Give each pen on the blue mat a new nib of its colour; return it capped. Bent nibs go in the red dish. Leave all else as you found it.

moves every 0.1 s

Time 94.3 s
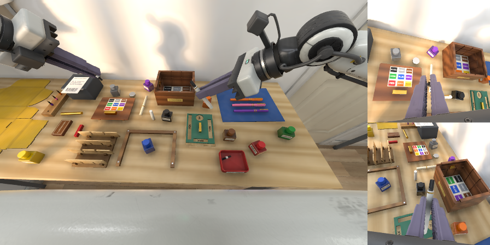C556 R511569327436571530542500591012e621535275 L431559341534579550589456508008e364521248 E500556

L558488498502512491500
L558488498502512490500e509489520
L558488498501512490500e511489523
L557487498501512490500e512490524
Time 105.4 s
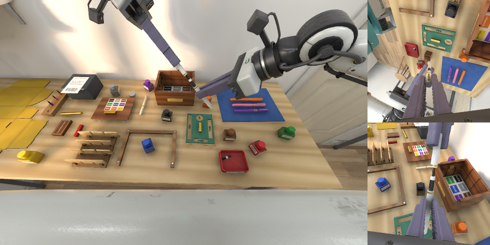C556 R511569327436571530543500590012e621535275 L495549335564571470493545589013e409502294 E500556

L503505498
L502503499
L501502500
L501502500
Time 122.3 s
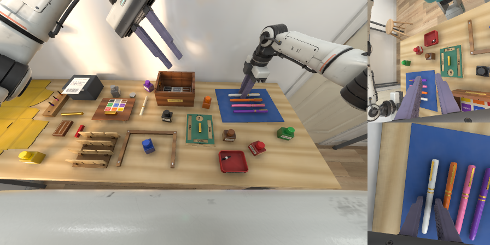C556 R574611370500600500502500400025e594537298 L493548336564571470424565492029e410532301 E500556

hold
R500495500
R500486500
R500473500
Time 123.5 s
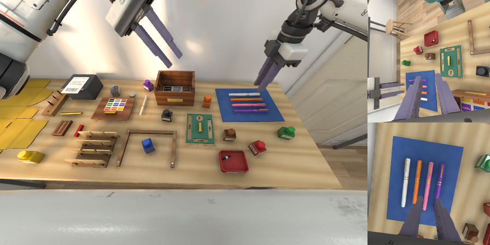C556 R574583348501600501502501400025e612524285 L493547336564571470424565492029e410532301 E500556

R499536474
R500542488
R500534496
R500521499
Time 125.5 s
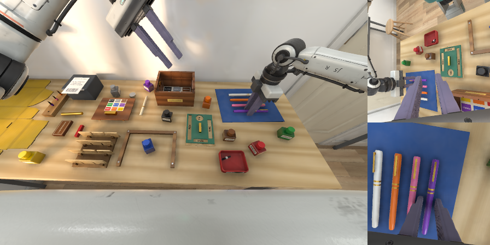C556 R574612343500600500502500400025e616535281 L493547336564571470424565492029e410531301 E500556

hold
hold
hold
hold
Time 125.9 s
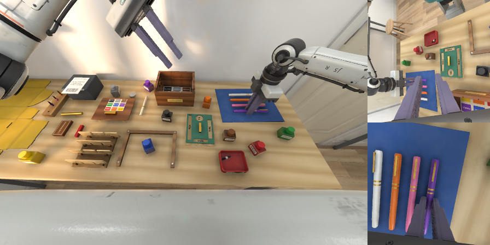C556 R574612343500600500502500400012e616535281 L493547336564571470424565492029e410531301 E500556

R500494500 L499499500
R500484500 L498497501
R498474499501498501500 L501500499
R494467499502493501500 L508508496
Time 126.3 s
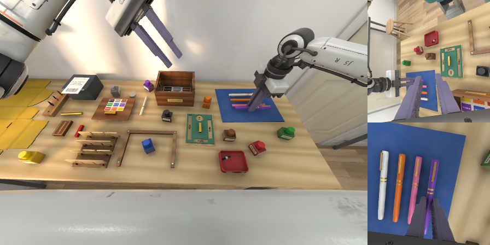C556 R574605342500600501503501400012e617533280 L493547336564571470424565492029e410531301 E500556

R487467498504483502500 L510511495
R476475495508471504500
R469481493510463506500
R466484492511459506500 L500500500
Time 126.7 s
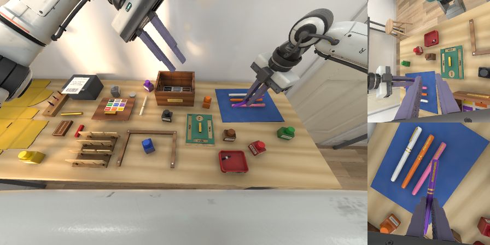C556 R563593340490599512548515413012e619530277 L495550334564571470424565492029e410533301 E500556

R465486492512458506500
R465486492512458507500
R465485491512458507500e503500495
R464485490512458506500e502498497
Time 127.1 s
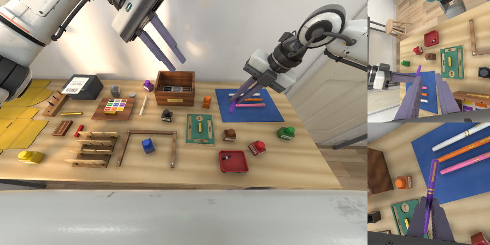C556 R547586336472594518587533462012e622531274 L495550334564571470424565492029e410533301 E500556

R465484491515459504500
R466484492521462501500
R466484492525464500500
R466484492526464500500
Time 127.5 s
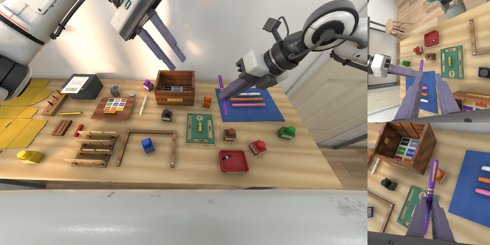C556 R532579333458587527590535527012e622530273 L495549334564571470424565492029e410532301 E500556

R466484493526464500500
R465484492526464500500
R467485491524466500500
R470486491522469500500
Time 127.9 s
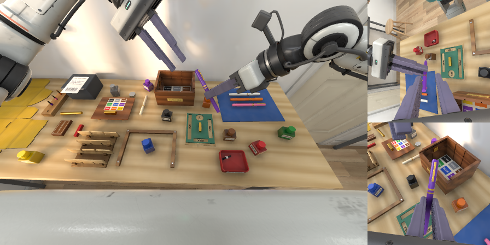C556 R519573329445577532566517573012e622533273 L495549334564571470424565492029e410532301 E500556

R476488493518475500500e498500503
R483492495513483500500
R490495497507490500500
R496498499503496500500
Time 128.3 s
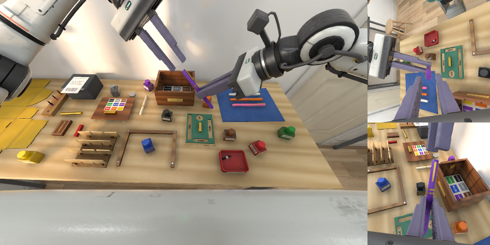C556 R511569327436571530543500590012e621533275 L495549334564571470424565492029e410532301 E500556

R500500500
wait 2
R500500500
hold
L503504498500499499500
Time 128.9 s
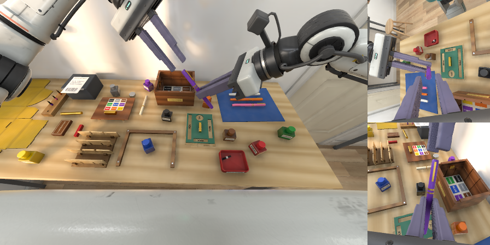C556 R511569327436571530542500591012e621533275 L495549334564571470424565492029e410532301 E500556

L507509496
L510512495
L512513495
L512512495
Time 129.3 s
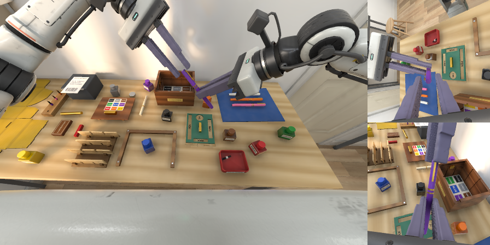C556 R511569327436571530542500591012e621533275 L499554332565570470425565491029e410536301 E500556

L509509496
L505505498
hold
L500500500
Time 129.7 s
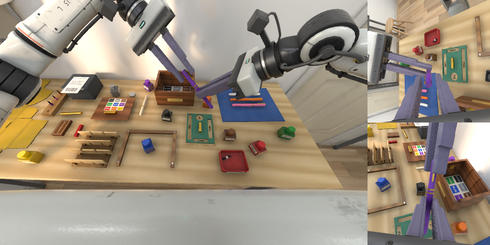C556 R511569327436571530542500591012e621533275 L502556331565570470425565491029e411537301 E500556

hold
L500500500500500500471
hold
hold
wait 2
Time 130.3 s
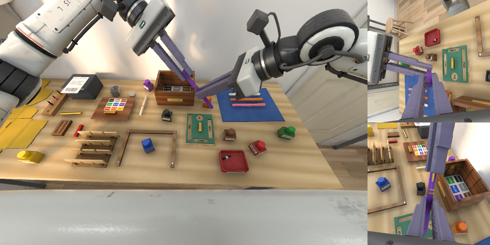C556 R511569327436571530542500591012e621533275 L502556331565570470425565491015e411537301 E500556

L499500500
L499500500498497501500
L499500500485484507500
L499500500472470513500
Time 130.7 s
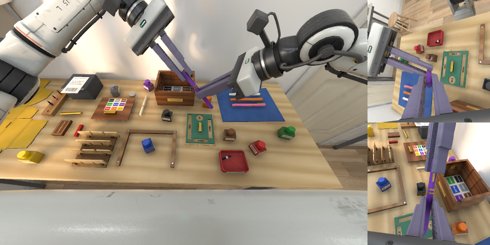C556 R511569327436571530542500591012e621533275 L502556331565570470424557469015e410537301 E500556

L500500500466463516500
L500500500464461517500
L500500500464461517500
Re500500500 L500500500464461516500e495487498
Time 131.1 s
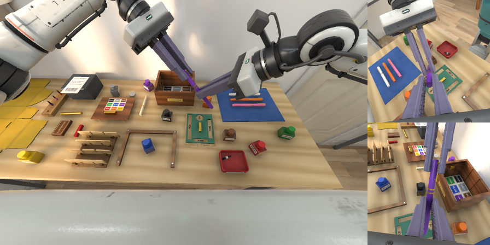C556 R511569327436571530542500591012e621533275 L502556332565570470446514417015e409533300 E500556

L499500500465461516500
L499499499465461516500
L500500500464461516500
L500500500464462516500
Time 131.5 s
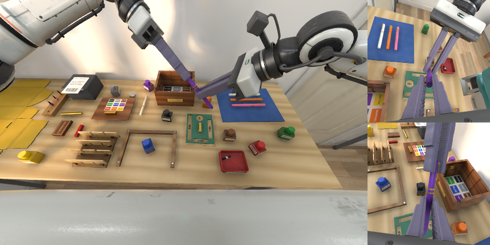C556 R511569327436571530542500591012e621534275 L502557332565570470511453413015e407528299 E500556

L500499500464462516500
L500499500465461517500
L500499500465461517500
L500499500464461516500
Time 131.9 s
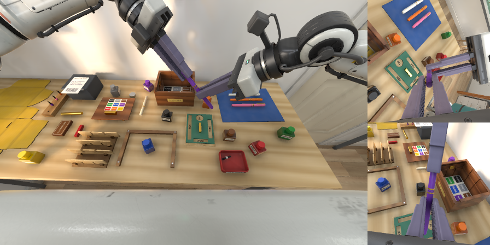C556 R511569327436570530542500591012e622534274 L502557331564571470559430460015e407523299 E500556

L500500500464461516500e499485497
L500500500465461516500
L500499500465461516500
L500499500464461516500
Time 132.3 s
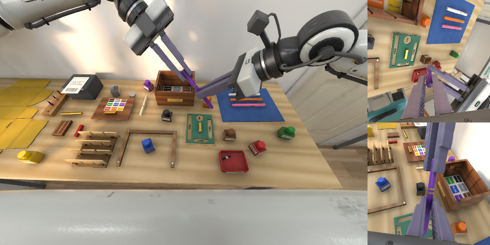C556 R511569327436571530542500591012e621533275 L502557331565570470576446538015e406517297 E500556

L500500500464461516500
L500500501465461517500
L500499501465461517500
L500500501465461516500
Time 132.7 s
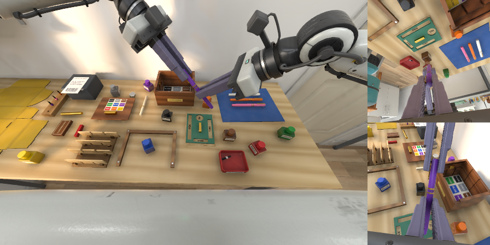C556 R511569327436571530543500590012e621533275 L502556331565570470536506593015e407511296 E500556

L500500500465461516500e504481495
L500500501467464515500
L500499501480477510500
L500500501493492504500
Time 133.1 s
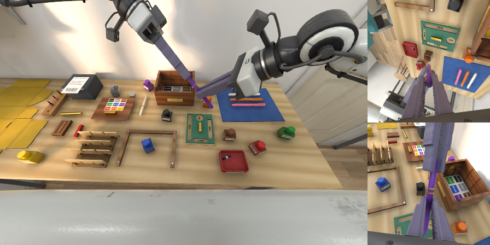C556 R511569327436571530542500591012e621533275 L502556331565570470492545589015e409504295 E500556

hold
hold
L500500500501500500514
hold
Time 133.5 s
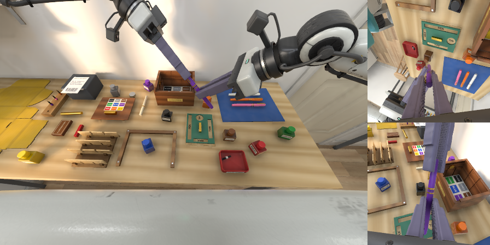C556 R511569327436571530543500590012e621533275 L502556331565570470493545589015e409504295 E500556

hold
hold
hold
hold
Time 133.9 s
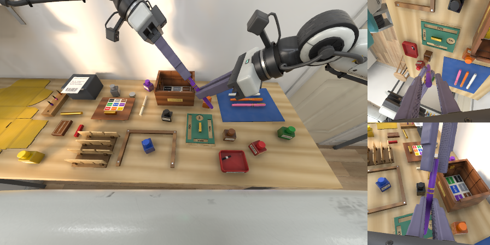C556 R511569327436571530542500591012e621533275 L502556331565570470492545589029e409504295 E500556

L500500500502502499500
L500500500515516493500
L500500500528531487500
L500501500534537484500
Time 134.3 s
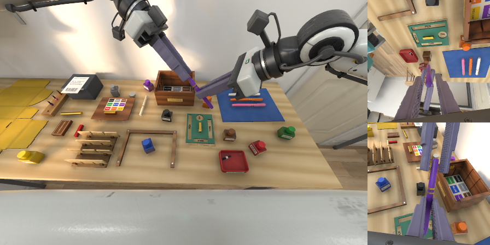C556 R511569327436571530542500591012e621533275 L502556332565570470525517595029e408507295 E500556

L500500500536538484500
L500500500536539484500
L500500500536539484500
L500501500535539483500
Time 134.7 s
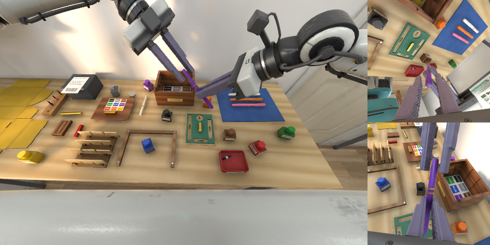C556 R511569327436571530542500591012e621533275 L502556331565570471570460559029e407514297 E500556

L500500500535539483500
L500500500536538484500
L500500500536538484500
L500500499535539484500
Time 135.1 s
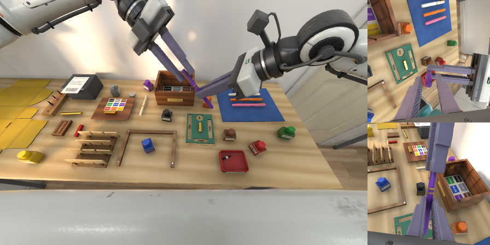C556 R511569327436571530542500591012e621533275 L502556332565571471572431494029e406520298 E500556

L500500500535539484500e500510501
L500500500536539483500
L500500500536539483500
L500500500535539484500
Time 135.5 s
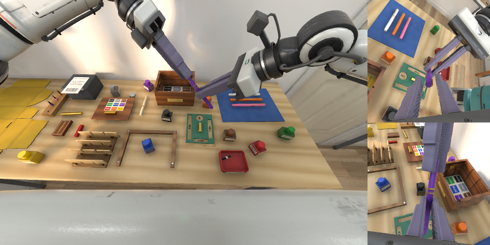C556 R511569327436571530542500591012e621534275 L502556332565570471523445420029e407526299 E500556

L500500500535539484500
L500500500536539483500
L500500500536538483500
L501500500535538484500
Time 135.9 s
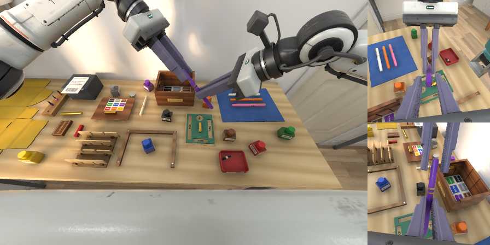C556 R511569327436571530542500591012e621534275 L501556332565570471469489405029e408531300 E500556

L501500499535539484500
L500500500536539484500e503508501
L499500500536539484500
L500500500536539484500
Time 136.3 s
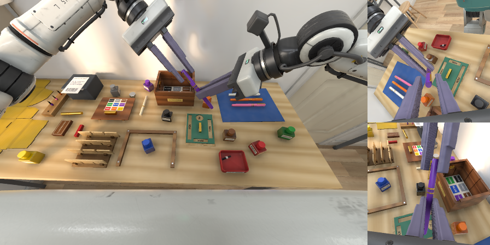C556 R511569327436571530542500591012e621534275 L501556331565570471426550456029e409535300 E500556

L501500500533536485500
L500501500521522491500
L500500500507508497500
hold
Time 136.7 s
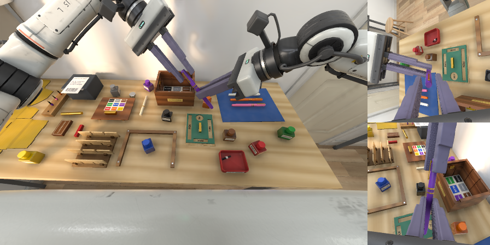C556 R511569327436571530542500591012e621533275 L502556331565570470425565491029e411538301 E500556

L500500500500500500500
hold
L500500500500500500471
L500500500
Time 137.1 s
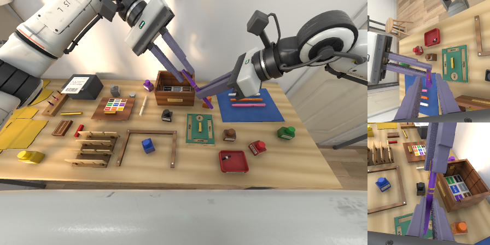C556 R511569327436571530542500591012e621533275 L502556332565570471425566492029e411538301 E500556

hold
hold
hold
hold
L500500500497497501500
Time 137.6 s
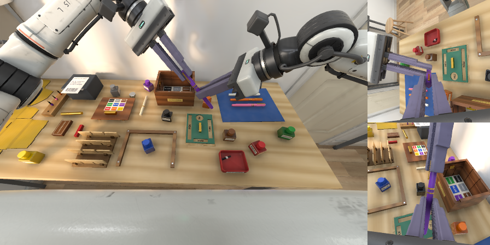C556 R511569327436571530542500591012e621534275 L502556331565570470425566492013e411538301 E500556

L500500500485484507500
L500500500472469513500
L499499500466462516500e493487498
L499499500464461516500
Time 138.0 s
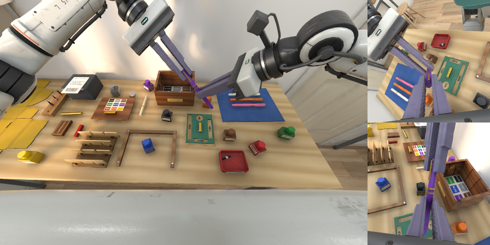C556 R511569327436571530542500591012e621533275 L501556331565570471429542443013e409534300 E500556

L500499500464461516500
L500499501465462516500
L500499500464462516500
L499499500464461516500
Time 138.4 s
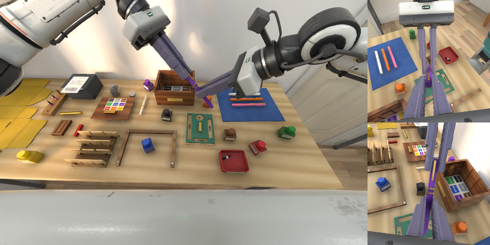C556 R511568327436571530542500591012e621533275 L502556332565570470472485405013e408530300 E500556

L499499500465461516500
L499499500465461516500
L500499501464461516500
L500499501464461516500
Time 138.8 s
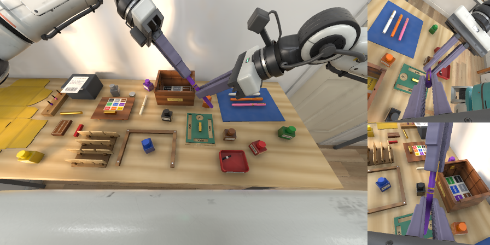C556 R511568327436571530542499591012e621533275 L501555332565570470534439429013e407525299 E500556

L499499501464461516500e497484497
L499499500465461516500
L499499500465461517500
L499499500464461517500
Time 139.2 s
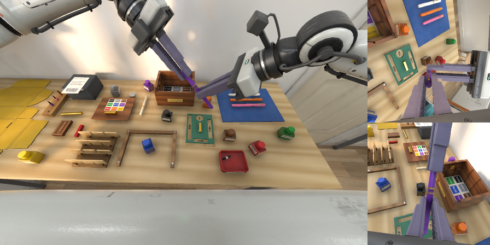C556 R511569327436571530542500591012e621534275 L501556332565570470573432499013e406520298 E500556

L499499501464461516500
L499499501465461516500
L499499501465461517500
L499499501465461517500
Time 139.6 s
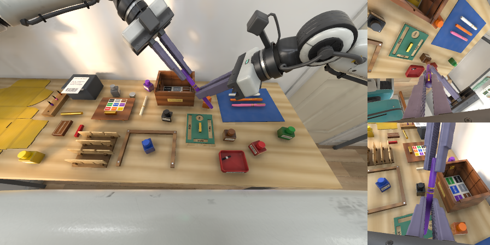C556 R511569327436570530542500591012e621534275 L501556332565570470565470570013e407514297 E500556

L499499500465461516500
L499499500465461516500
L499498501464461517500e505483496
L499498501467464516500
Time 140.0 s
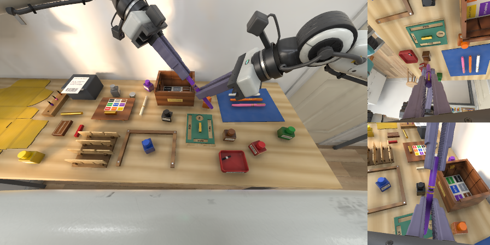C556 R511569327436571530542500591012e621534275 L501556332565570471513527595013e408508295 E500556

L500500500479478509500
hold
L500501500499499501500
L500500500
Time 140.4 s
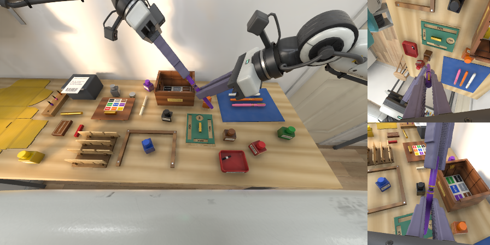C556 R511569327436571530543500591012e622533275 L501556332565570471492545589013e408505295 E500556

hold
L498499500
L493493503
L486485506
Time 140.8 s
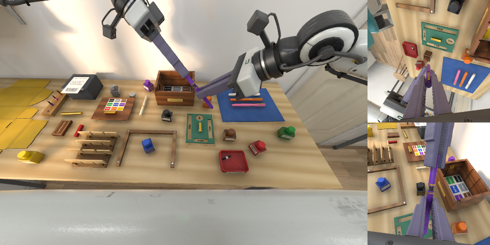C556 R511569327436571530542500591012e621533275 L500555332564571471492545589013e408505294 E500556

L481478509
L477478510501501500500
L471491507505508504500
L467510503511515510500
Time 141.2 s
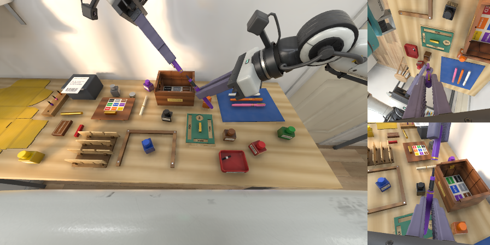C556 R511569327436571530542500591012e621533275 L489547336562573470495541591013e407503293 E500556

L469532497516522515500
L471548493520527518500e502491496
L471554492522529519500
L471553493522528519500
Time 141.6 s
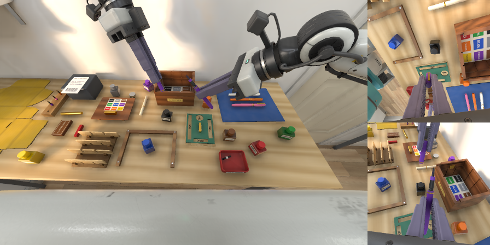C556 R511569327436571530542500591012e621533275 L476565334530592476524517596013e408500292 E500556

L472552494521527518500
L475551496519525516500
L482551498514518511500
L490549499508510507500
